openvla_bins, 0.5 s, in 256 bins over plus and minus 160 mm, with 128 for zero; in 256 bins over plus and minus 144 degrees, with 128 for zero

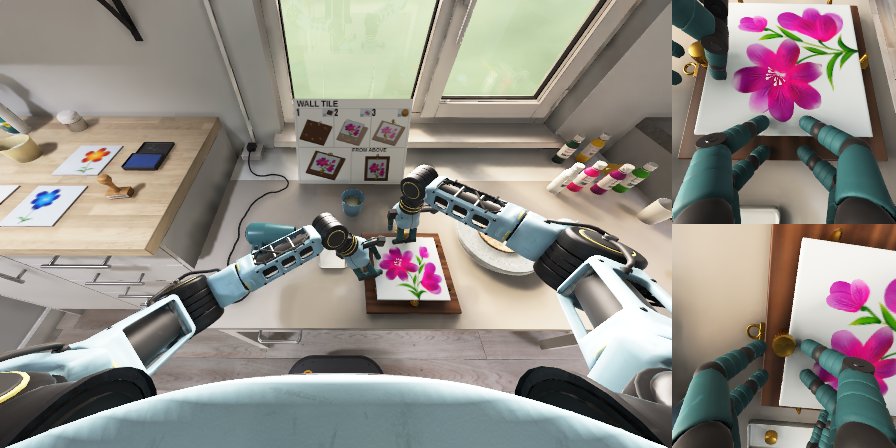R 198 30 710, 0 57 82, 12 81 -57, 35, tips 19 -25 131, 19 26 131, -19 25 131, -19 -25 131. L 108 121 663, 56 48 68, 0 82 -57, 30, tips 19 23 131, 19 -23 131, -19 -23 131, -19 23 131. Base. Head 0 55. Camera 653, 0 -57 -82

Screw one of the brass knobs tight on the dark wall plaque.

129 129 127 128 124 122 79 128 128 128 128 128 128 128 128 128 128 128 128 128 128 128 128 128 128 68 128 128 128 128 128 128 128 129 128 128 128 128 128 128 128 128 128
